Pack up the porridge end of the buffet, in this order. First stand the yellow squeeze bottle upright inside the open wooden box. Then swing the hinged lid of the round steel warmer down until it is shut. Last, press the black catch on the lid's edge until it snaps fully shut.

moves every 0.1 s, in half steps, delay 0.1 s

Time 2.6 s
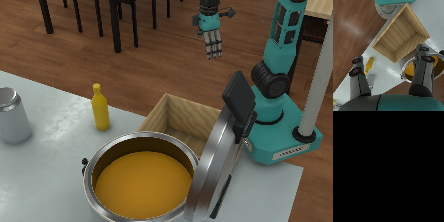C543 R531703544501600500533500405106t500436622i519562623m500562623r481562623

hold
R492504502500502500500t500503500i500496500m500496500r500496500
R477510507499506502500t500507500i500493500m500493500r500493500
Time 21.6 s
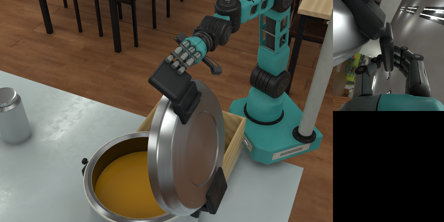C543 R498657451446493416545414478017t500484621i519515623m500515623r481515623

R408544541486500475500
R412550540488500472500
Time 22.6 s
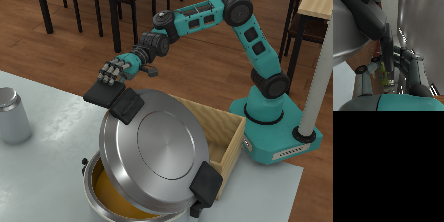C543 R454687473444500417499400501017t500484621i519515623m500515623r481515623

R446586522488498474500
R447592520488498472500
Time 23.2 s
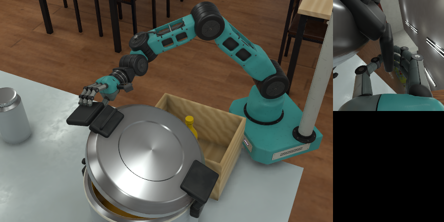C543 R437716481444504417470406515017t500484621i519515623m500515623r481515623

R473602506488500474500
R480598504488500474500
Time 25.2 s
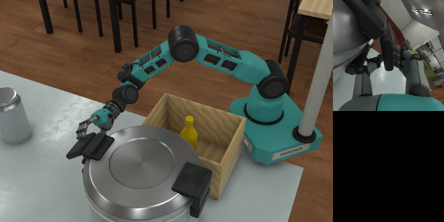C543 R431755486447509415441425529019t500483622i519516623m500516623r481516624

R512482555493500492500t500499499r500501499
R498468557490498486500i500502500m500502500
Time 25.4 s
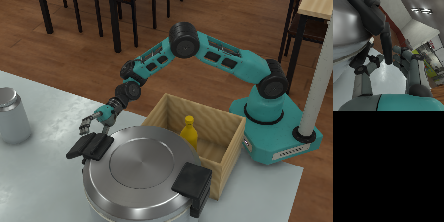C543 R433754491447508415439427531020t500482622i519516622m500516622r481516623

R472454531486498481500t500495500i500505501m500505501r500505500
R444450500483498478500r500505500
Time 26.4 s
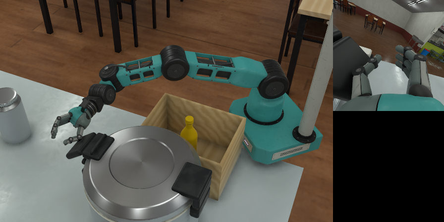C543 R413748480450503413422456544030t500477622i519521623m500522623r481521623

R521528488500500500500
R516524491
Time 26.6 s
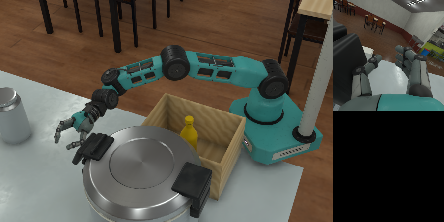C543 R415751479450503414422456544030t500477622i519521623m500522623r481521623

R511516495t500499500
hold
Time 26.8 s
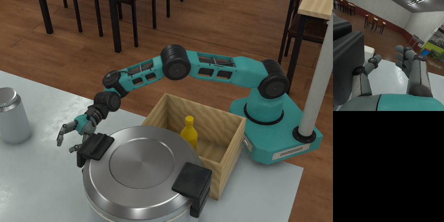C543 R416753478450503413422456544030t500477622i519521623m500522623r481521623

hold
hold
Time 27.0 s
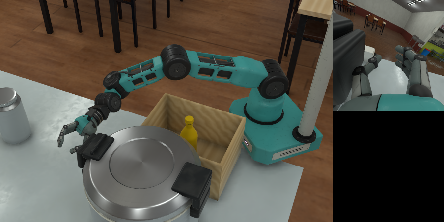C543 R417754478450503413422456544030t500477622i519521623m500522623r481521623

R502500499
R508500498
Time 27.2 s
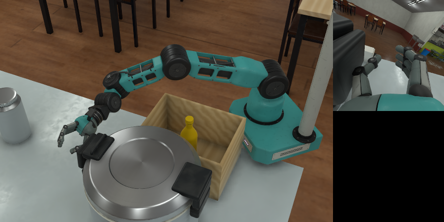C543 R417754478450503413422456544030t500477622i519521623m500522623r481521623

R511500495
R511500495
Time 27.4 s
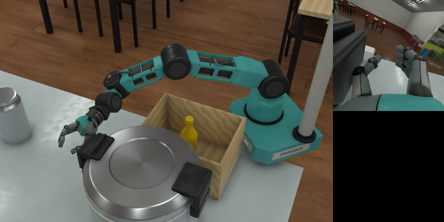C543 R418754477450503413422456544030t500477622i519521623m500522623r481521623

R500500500
hold
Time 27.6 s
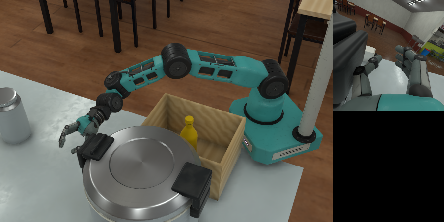C543 R418754477450503414422455544029t500479622i519521623m500522623r481521623

hold
hold
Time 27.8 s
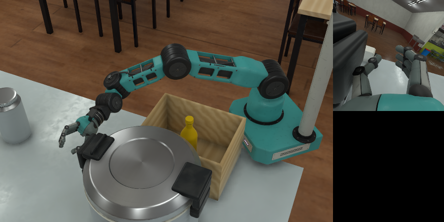C543 R418754477450503413422456543030t500477622i519521623m500522623r481521623

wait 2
R492492509t500499500i500501500m500501500r500501500
R485484521t500495500i500504500m500504500r500504500
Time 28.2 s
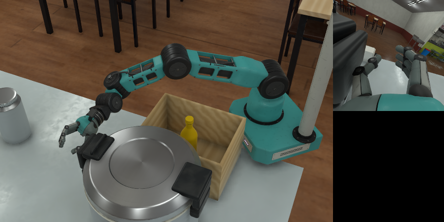C543 R418754477450503413422456544030t500477622i519521623m500522623r481521623

R476470538t500492500i500508500m500508500r500508500
R471456550t500490500i500510500m500510500r500510500
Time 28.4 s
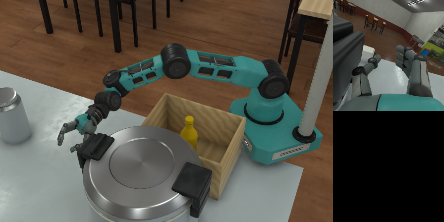C543 R416752479450503413422456544032t500476622i519523623m500523623r481522623

R471442556t500489500i500512500m500511500r500512500
R476432559t500488500i500512500m500512500r500512500
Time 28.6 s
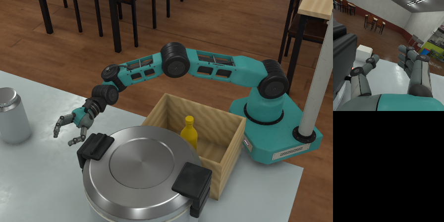C543 R413748484450503413422456544043t500471622i519528623m500528623r481528623

R484428553t500489500i500510500m500510500r500511500
R488432545m500507500r500507500
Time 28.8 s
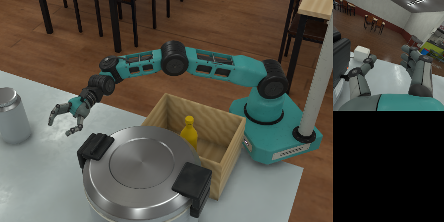C543 R411741490450503413422456544055t500465622i519535623m500535623r481535623

R491448532
R492466523i500502500
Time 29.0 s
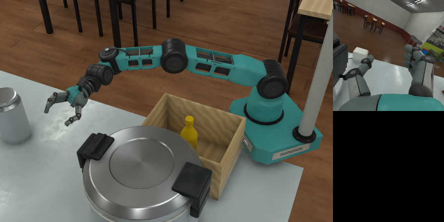C543 R410733495450503413422456544066t500459622i519540623m500540623r481540623

R497484511
hold
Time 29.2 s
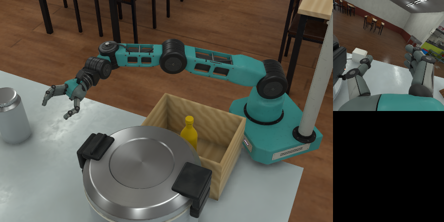C543 R409730498450503414422456544069t500458622i519541623m500541623r481541623

R500500500
hold
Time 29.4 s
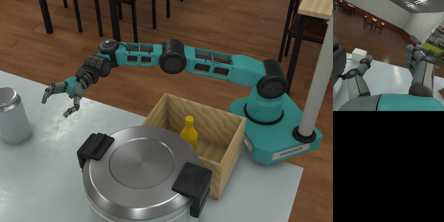C543 R409729499450503414422456544069t500458622i519541623m500541623r481542623

hold
hold
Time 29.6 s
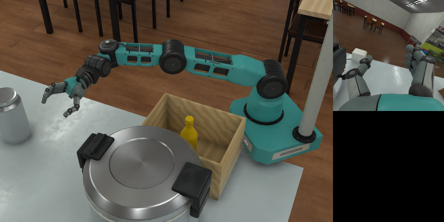C543 R409729499450503414422456544069t500457622i519542623m500541623r481542623

hold
hold
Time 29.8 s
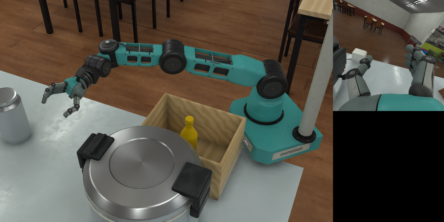C543 R409729499450503414422456544069t500457622i519542623m500541623r481542623

hold
hold
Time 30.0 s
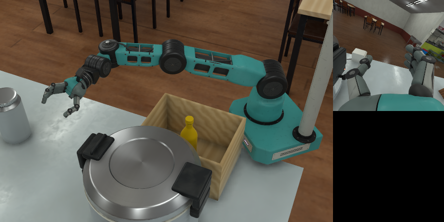C543 R409729499450503414422456544069t500457622i519542623m500541623r481542623

done
